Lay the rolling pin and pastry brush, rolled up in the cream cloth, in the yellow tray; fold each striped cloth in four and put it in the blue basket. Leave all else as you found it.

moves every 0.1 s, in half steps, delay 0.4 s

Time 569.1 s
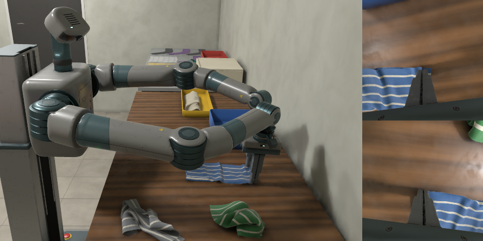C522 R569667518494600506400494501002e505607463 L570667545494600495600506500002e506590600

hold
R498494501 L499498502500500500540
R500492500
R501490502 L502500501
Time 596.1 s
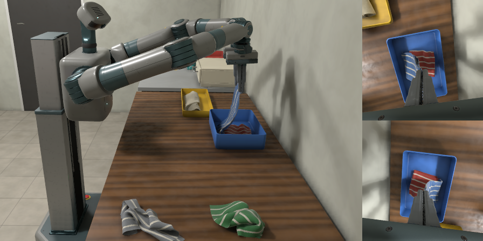C522 R570613613508599506400508501002e500560554 L571613639509599494600491498003e502559700

R530532501 L530532501501500496500
R530530501501500496500 L530530501501500496500
R530530501 L529530499
R529530499501500496500 L529530499501500496500
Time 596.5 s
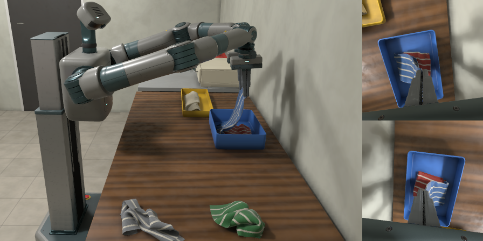C522 R576618613510599506401510501002e502563556 L576619639510599494599490499003e503563697

R530530501499500496500 L529530499
R530530501499500496500 L530530501
R529530499499500496500 L528530502499500496500
R525526501 L525526501
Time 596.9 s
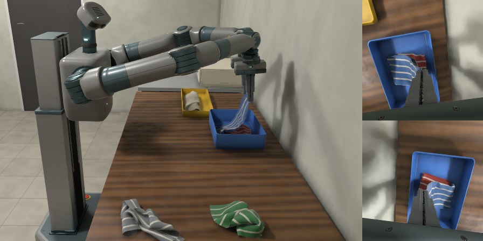C522 R581623613512599506401512501002e504567559 L582624639512599494599488499003e505567694

R519520500 L520520502
R511510501 L511512501
L503504501501500497500
hold
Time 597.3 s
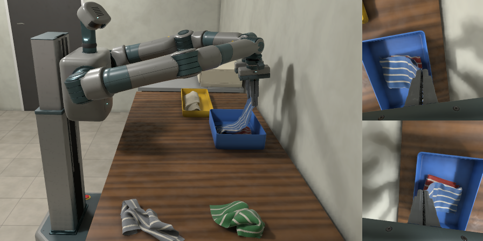C522 R586629612513599506401513501002e506571563 L587629639513599494599487499003e506571690

hold
R496498501
hold
hold
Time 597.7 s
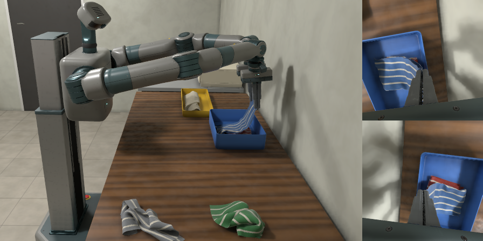C522 R588630612514599506401514501002e506572564 L589631639514599494599486499003e506572688

hold
R496498499
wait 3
R500498500 L503500501
R506500500501500497500 L506500500
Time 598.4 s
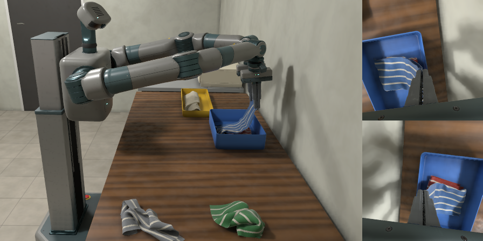C522 R588630613514599506401514501002e506572564 L589631639514599494599486499003e506572688

R513500500501500496500 L513502500499500498500
R519502500 L517502501499500496500
R521500500500500494500 L521502502
R521502502 L521502502499500496500
R519500500500502494500 L517502501499500496500
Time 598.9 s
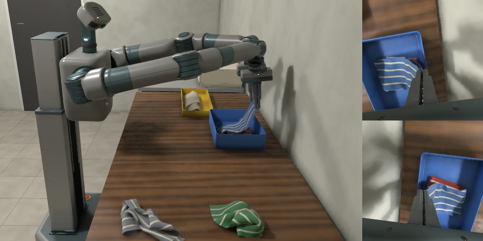C522 R589631612514599506401514501002e506572565 L590631639514599494599486499003e506573686

R515502500 L511502501
R508500500 L505500503
L501498502
hold
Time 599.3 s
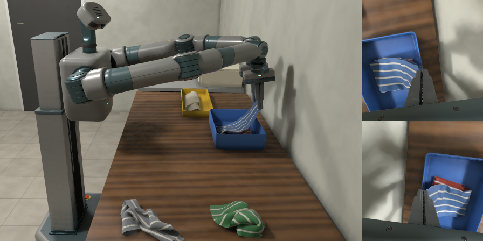C522 R593631612516598506401516501002e507574568 L594632639516599493599484499003e506575681

hold
hold
hold
hold
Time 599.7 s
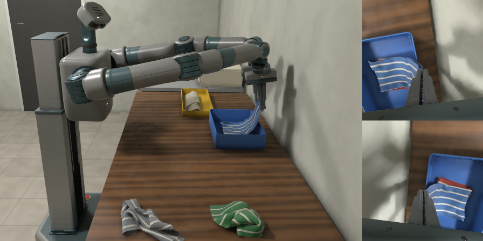C522 R595631612518598506402518502002e507574569 L595632639517598493599483499003e506576678

L492498502
L490498503
hold
hold
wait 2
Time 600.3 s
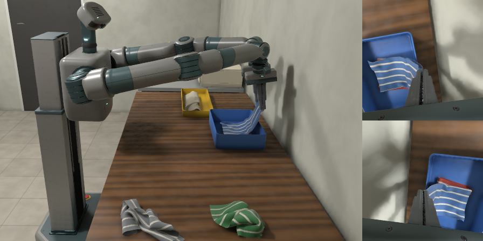C522 R595631612518598506402518502002e507574569 L595632639517598493599483499003e506576679

hold
hold
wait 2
R487498500 L486498502
R479498500 L478500503
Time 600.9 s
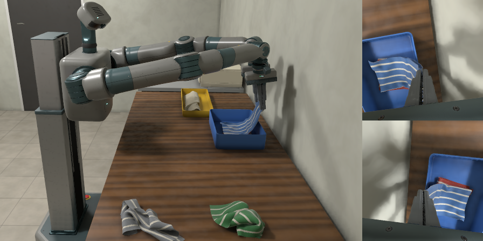C522 R595631612518598506402518502002e507574569 L595632639517598493599483499003e506576679

R467500502 L466500504
R457500503500498500500 L456500505499500498500
R453504504 L449504505
R451508505e496490466 L449506505
R453514504 L451512505
R453518504 L454516506e496490541
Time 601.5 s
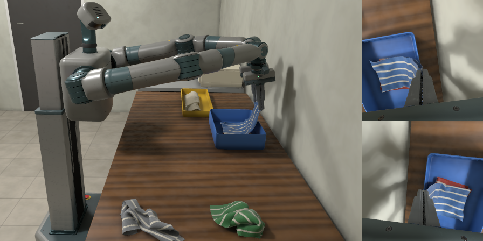C522 R592632612518598506402518502002e506573563 L592632639517598494598483499003e507573689

R455520503 L454520506e499494536
R455522503 L456522505
R459524504 L458524505500500500500
R462526505 L461528504499500498500
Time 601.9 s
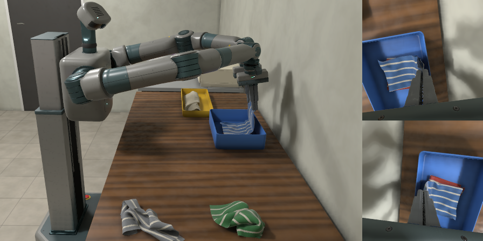C522 R584633613518598506402518501002e504570556 L584634640518598493598482499003e506570700

R464530505499500498500 L464530505
R466532504 L466532504499500498500
R466532504 L466532504501500497500
R466532504499500498500 L466532504501500496500
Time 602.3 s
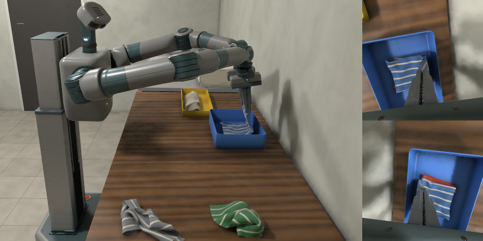C522 R578637614518598506402518501002e503571550 L578638641518598494598482499003e505569706

R466534504 L466532504
R468534504501500496500 L468532506
R470534503 L470534503499500498500
R470536505501500496500 L470536503499500498500
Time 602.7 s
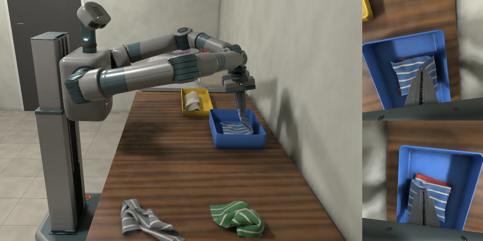C522 R572643615519598506402519501002e503572547 L572643642519598494598480499003e504570712

R471536503 L471536503501500496500
R471536503499500496500 L472536504
R471536503 L471536503501500496500
R471536503501500496500 L471536503
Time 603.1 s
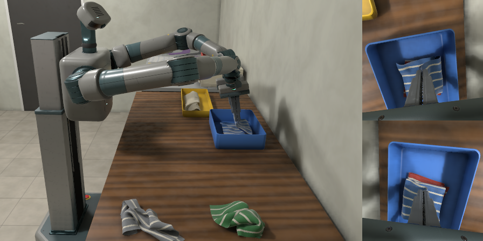C522 R567649615521598506402521501002e502573543 L567649642521598494598479499003e504571716

R471536503 L471538503
R471536503 L471536503499500498500
R475532501 L475532501
R479526500 L479524500
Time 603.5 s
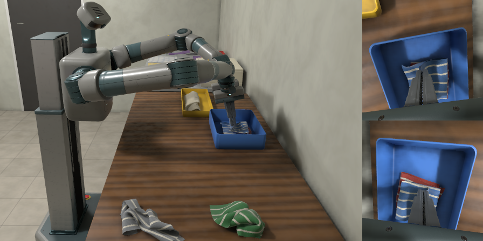C522 R563655616523597505403523501002e502575541 L563655643523597494597477499003e503572718

L485514500
R492506500
hold
hold
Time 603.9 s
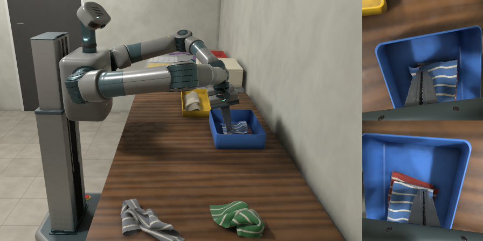C522 R559661616524597506403524501002e502578539 L559661643524597494597476499003e504575720

hold
hold
hold
hold
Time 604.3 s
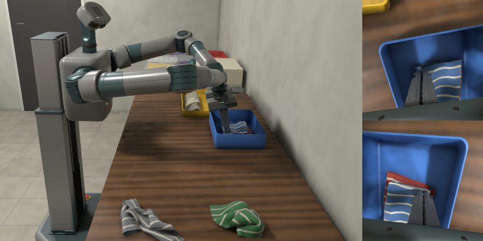C522 R558663616524597506403524501002e502578539 L558663643524597494597476499003e504575720

L502498499
hold
L502498499
hold
R497498499499500498500
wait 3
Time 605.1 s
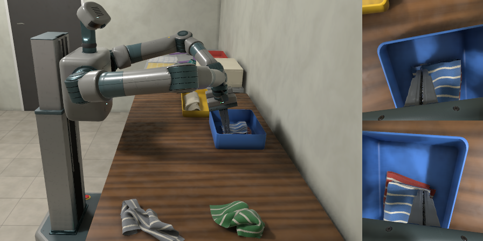C522 R558663616524597506403524501002e502578539 L558663643524597494597476499003e504575720

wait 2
R496496501500500500516 L496496499500500500515
R494494500 L492494500
R487492500499500503500 L485492500501500502500
R481492500499500504500 L481490500499500503500
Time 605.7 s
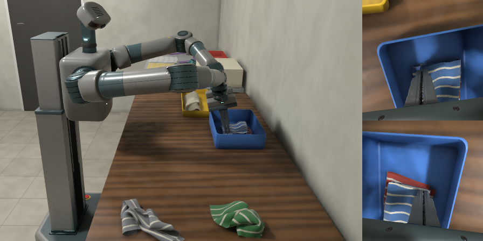C522 R558663616524597506403524501002e502578539 L558663643524597494597476499003e504575720

R477490501500500506500 L477490501499500504500
R477490501500500506500 L477488501500500506500
R480488502500500506500 L479486500500500508500
R484486501500500506500 L484484501
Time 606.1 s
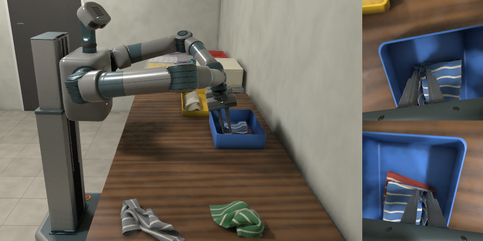C522 R557662616524597506403524501018e502577539 L557662643524597494597476499018e503574721

R487482500500500506500 L487482500500500506500
R492478500 L492480500499500504500
R494476500499500504500 L494478500499500504500
R494476502 L496478501499500504500
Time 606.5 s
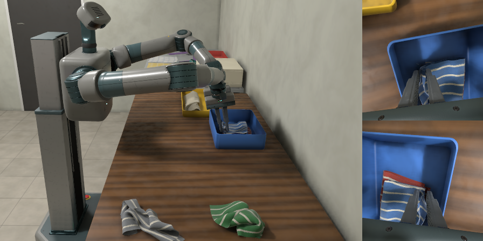C522 R554661616520598506402520501018e502576539 L554661643520598494598480499018e503573721

R496480501499500504500 L496480501
R498484501 L496484501
R498490501 L496488501501500502500
hold
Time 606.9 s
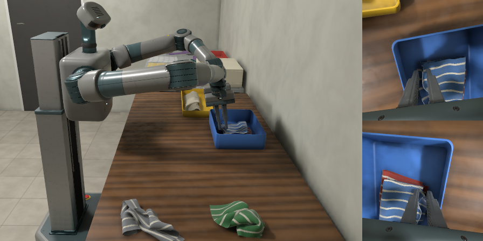C522 R552658616517598506402517501018e501575539 L553658643517598493598482499018e503572721

hold
hold
R501486497501500502500 L503488501501500502500
R506472494501500504500 L507474502
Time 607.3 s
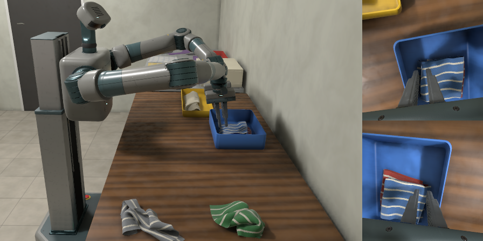C522 R552655616516599505401516501018e501574539 L553655643516598493599484499018e502571721

R514454490502500506500 L514456504500500506500
R517444486500500508500 L516442505500500508500
R519436486500500508500 L521436508501500510500
R519434486500502508500 L521434506500500508500
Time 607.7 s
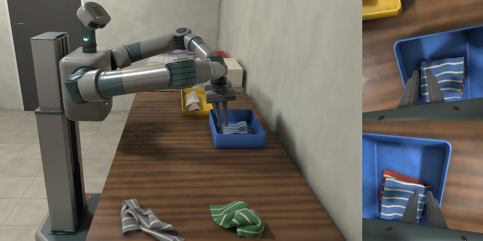C522 R553655616515599505401515501018e501574539 L553655643515599494599485499018e502571721

R517440488500502508500 L519442507500500508500
R514452491 L514452504500500506500
R508470493499500504500 L508468504
hold
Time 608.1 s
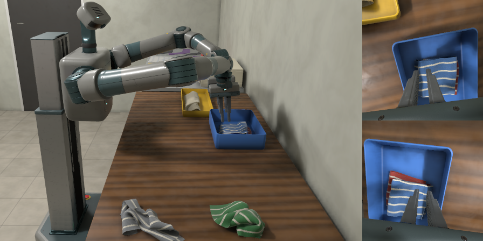C522 R556646614511599506401511501018e500571540 L556646644511599494599489499018e502568719

hold
hold
hold
R494494495498492501512 L492494507500508500512
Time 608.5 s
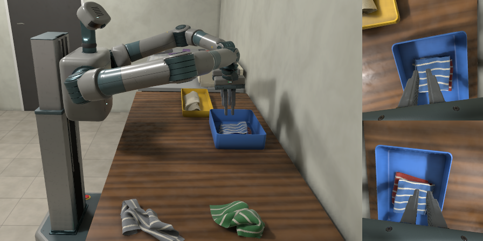C522 R558639612507600506400507502018e500569541 L559639645507600494600493499018e502567717

R490490488498484501500 L483488514503518501500e497494505
R483484480497472503500 L474480523503528503500
R479480473495464504500 L467474529506536505500
R476476470493458504500 L462470533506542505500
R475476468493456504500 L462468533508544504500
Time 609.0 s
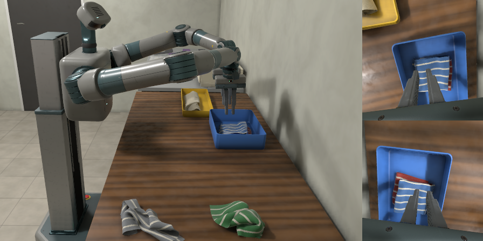C522 R558638612507600506400507500030e500569541 L558638645507600494600493497029e502566718

R475476468493454504500e492490488 L460468533508544504500
R475478468493454504500 L460470533508544504500
R476480470495454504500 L461474531506546505500
R475486474495456504500 L463478530506546505500
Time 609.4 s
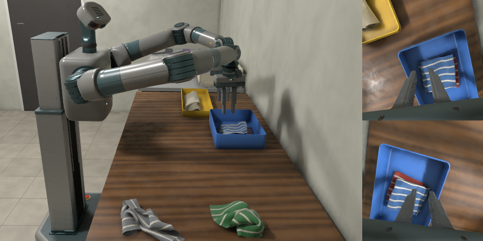C522 R555635608504600504402505479030e499568538 L553634650504600496597495476030e500564722

R476490478496456501500 L466484525503546503500
R475496480498456501500 L465488521503544501500
R476498482498454501500 L467492521500544500500
R474500485500454500500 L467492521500544500500
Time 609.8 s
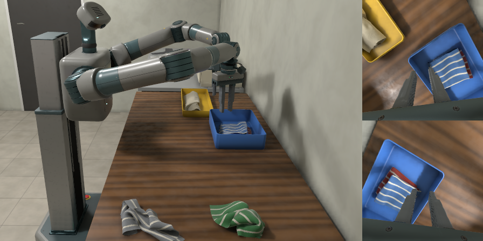C522 R551632603501600501411501455030e497566535 L547630655501600499588499452030e497562727

R475502487500454500500 L469494520500546500500
R476502484500456500500 L469494520500546500500
R476502484500456500500 L468496518500546500500
R474502485500454500500 L466496519501544502500
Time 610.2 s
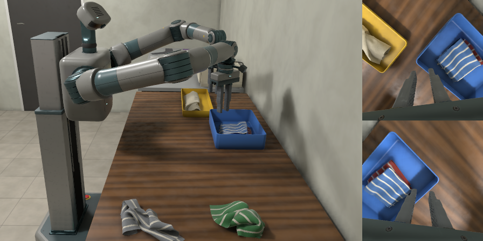C522 R547631599500600500426500433030e496567531 L542628659500600500573500431030e496562732

R474502485500454500500 L466496519501544502500
R474502485500454500500 L468494518500544500500
R474502485500456500500 L468494518500546500500
R474502485500456500500 L468494518500546500500
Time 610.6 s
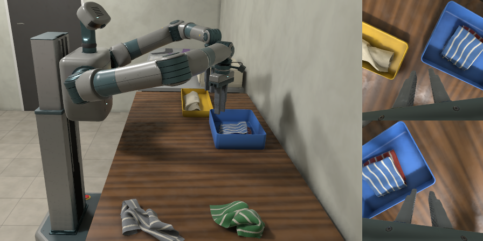C522 R544632597500600500445500416030e494568527 L537627662500600500552500415030e494563737

R474502485500454500500 L469494520500546500500e488502523
R477502486500456500500 L468496518500544500500e488504523
R479502488500462500500 L472496517500538500500
R482500491498470501500 L477496513501530502500
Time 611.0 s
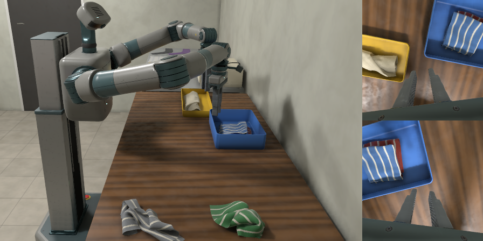C522 R540633595501600500469500405030e492570523 L532627665500600500529500404030e492564741

R488500495498480501500 L486496509501520502500
hold
L496498501
R497498499
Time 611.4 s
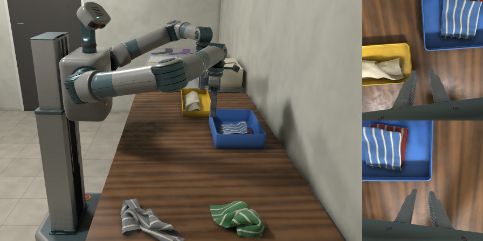C522 R536633592501600500492501400030e491572520 L528626668500600500505500400030e490565745

hold
hold
hold
hold
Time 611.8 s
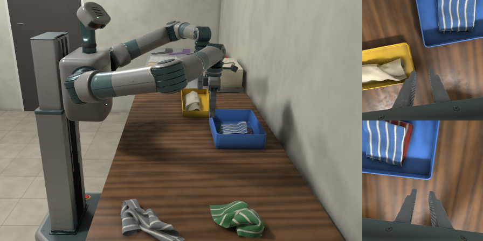C522 R535633592500600500499500400030e491572520 L527626669500600500498500400030e490565745

R500498500
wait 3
B500499500
B499495500
R497498499 B498488499
B497479499
B497470499
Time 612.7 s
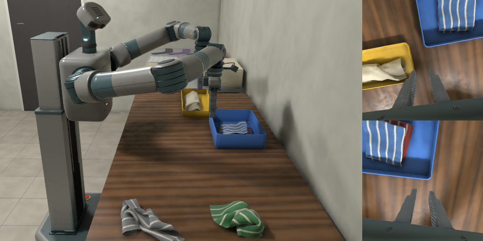C522 R536633592500600500499500400030e491572519 L527626669500600500498500400030e490565745

B495461499
B494453498
B493447497
B493441497
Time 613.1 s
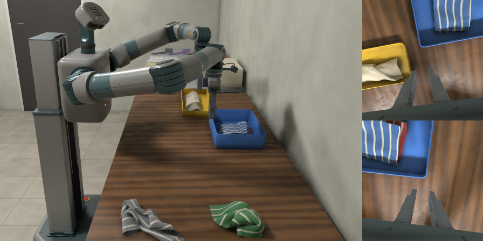C522 R535633584500600499499499400030e490572512 L526626662500600500498500400030e489565738

B492436497
B491432497
B490429497
B490427497
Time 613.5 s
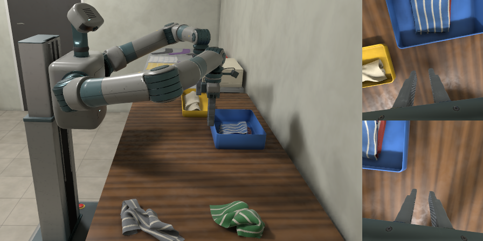C522 R532633562500600499498500400030e486572490 L523626639500600500497500400030e487565716

B490426497
B491427497
B491428497
B491431497
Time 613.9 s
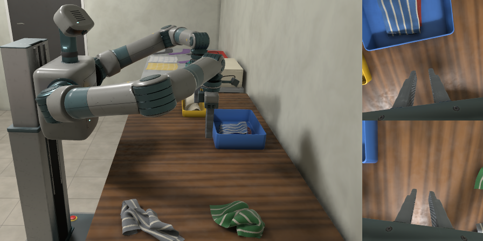C522 R527633531500600500497500400030e481572460 L519626609500600500497500400030e484565686

B491434497
B492439497
R497496503500500500500 B493445497
R499498503 B494452498
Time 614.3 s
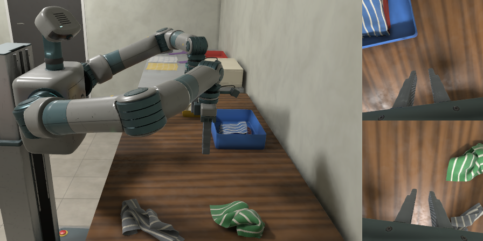C522 R523633500500600500496500400030e476572430 L515626578499600500496500400030e480565655

B495459498
B496467499
B497476499
B498485499
